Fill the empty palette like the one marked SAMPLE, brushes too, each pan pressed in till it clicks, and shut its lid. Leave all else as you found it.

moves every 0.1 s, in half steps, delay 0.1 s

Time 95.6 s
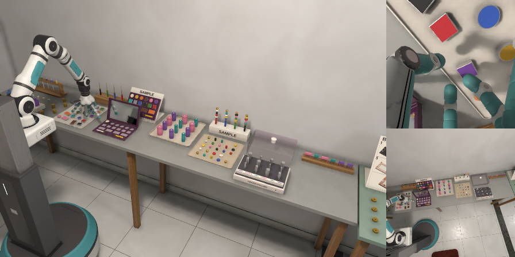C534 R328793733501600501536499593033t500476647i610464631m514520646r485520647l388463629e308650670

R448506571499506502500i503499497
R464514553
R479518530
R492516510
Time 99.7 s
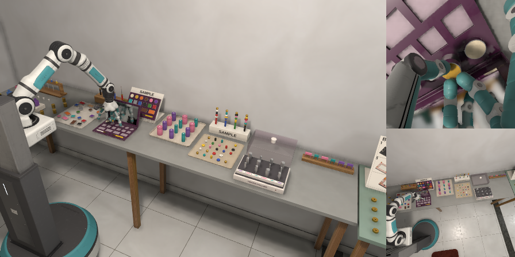C534 R373796718501600502540498592014t500486645i590471644m509512645r491512646l410471645e330657664

hold
hold
hold
R498498500
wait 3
R499506496500498500500
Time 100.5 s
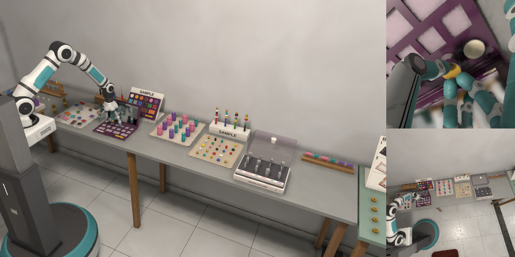C534 R373796718501600502540497592014t500486645i590471644m509512645r491512646l410471645e330657664

R499514496
R500514498
R500512498
R500512498
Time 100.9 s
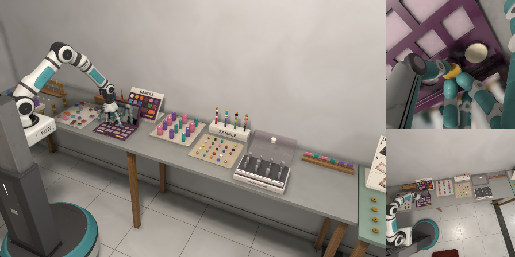C534 R373798718501600502539498592014t500486645i590471644m509512645r491512646l410471645e330658664

R500514498
R500518498t500502499i502500499m500500501r502498499l498499499
R500524498t500503499m499500500r502497498
R500524498t500504498i501500500m499499500l499500499
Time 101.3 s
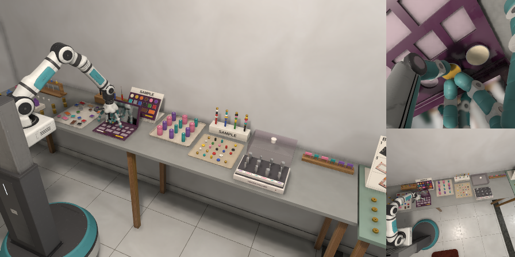C534 R373800718501600502539497592012t500486645i591471644m508510644r491512645l409470645e331659665

Rt500505498i499500501r503496498l501501500
Rt500506497m498498499
Rl501501501
R500520498t500506498
R500510500t500502499i505498497m501502501r501498499l495498497
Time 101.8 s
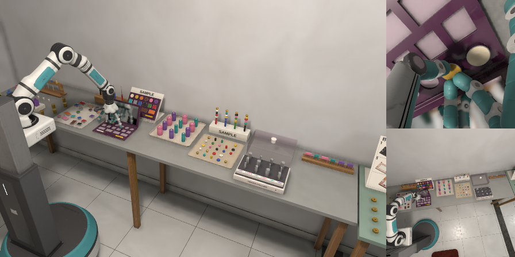C534 R373800717501600502539497592011t500486644i590471645m506509643r491512645l410471645e331659665

R500496500t500495501i513496492m505508502r497503500l487495492
R500488500t500490502i513496492m508511503r494507501l483494490
R498480499t500489502i516495489m507509503r494508502l483495489
R491472496t500493501i513496490l488496490
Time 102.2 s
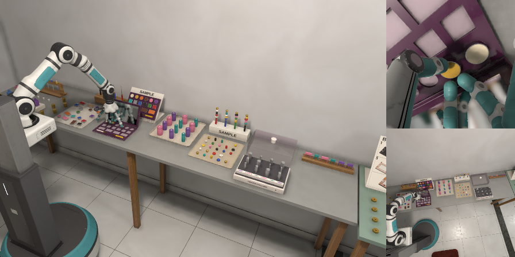C534 R373799718501600502539498592023t500480646i601467638m511516645r488516645l397466637e331659665

R481470497500502500500
R457476501500508500500
R427484506500514500500
R400492521498522500500
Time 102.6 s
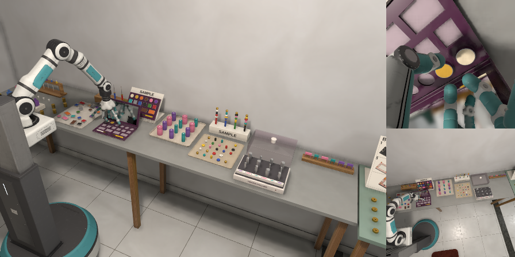C534 R366793718501600502543498590033t500475646i612464630m514519646r485520647l388464629e327654663

R389496541497528503500m500501500
R398500569499526502500
R418500593499520502500
R449500606499512502500
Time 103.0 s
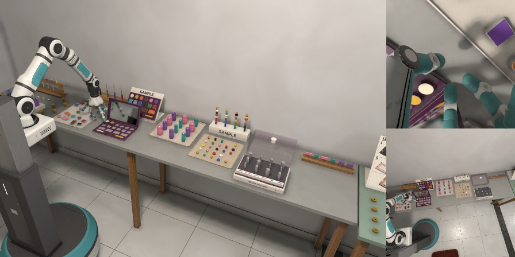C534 R344793730501600500559499581033t500475646i612464630m514520647r485520647l388463629e316652668

R476500607
R494506588
R502514564
R505516536
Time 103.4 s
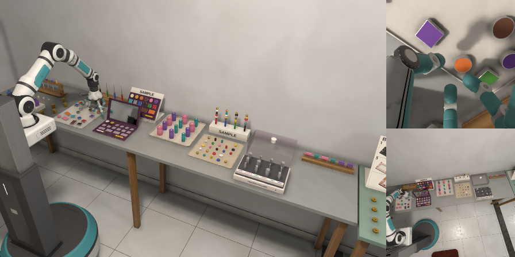C534 R339795752500600499562501579033t500475646i612464630m514520647r485520647l388463629e312665680

R502516516
R500508502
hold
R501498498
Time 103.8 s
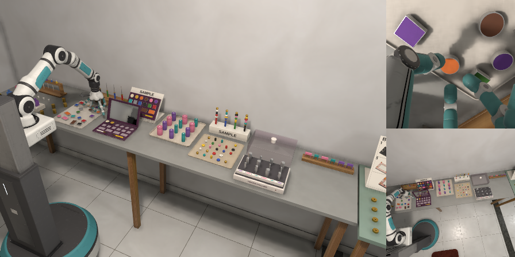C534 R339797755500600499562500579033t500475646i612464630m514520647r485520647l388463629e312668682

hold
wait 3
R503498497
hold
hold
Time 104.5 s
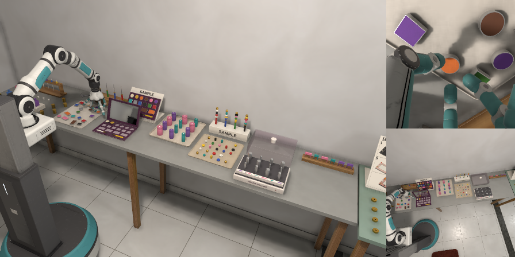C534 R340797755500600500562500579033t500475646i612464630m514520647r485520647l388463629e313668682

hold
R500508498t500502501m498497500r503497500
R499518496t500506501m497496500r503495500
R499516496t500505500
R500508498t500506500m497496500r504495500
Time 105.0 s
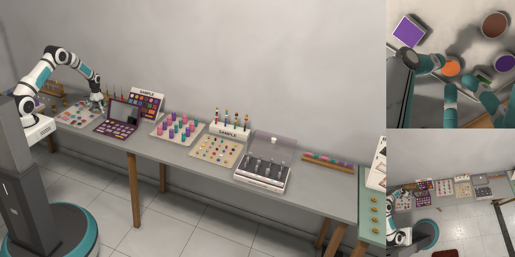C534 R339799754500600500562500579029t500477647i612464630m513518647r487518647l388463629e313669683

Rt500505500m497496500
Rt500503499m499498499r502498499l500500501
R501498498t500505497i496501504m498497498r503496497l502501502
Ri494502505l504501504
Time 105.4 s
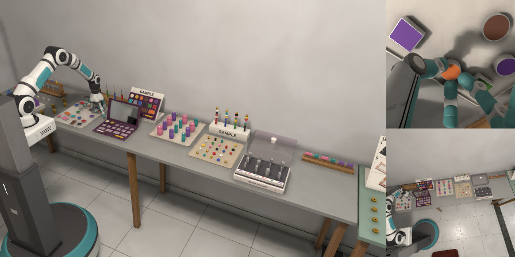C534 R339801755500600500562500579019t500483647i612464630m510514647r490514647l387463629e313670683

Rt500506497m497496498r503495497l506502505
Ri494502505m497496498l506502505
R501492498t500506498i494502505m497495498r503495498l506502505
R501482496t500505498i494502504r503496498l506502505
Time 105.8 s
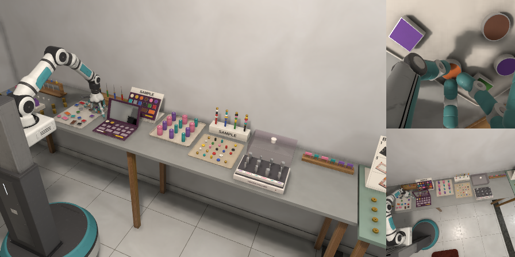C534 R339801755500600500562500579014t500486645i606466635m509513645r492512645l392465633e313670683

R501466487502498500500t500504498i494502504m498497498r502497498l506502504
R504454474502496500500i495502504r502497498l506502504
R508460444500494500500i493502504l506502504
R516474416500492500500i495502503l507502504
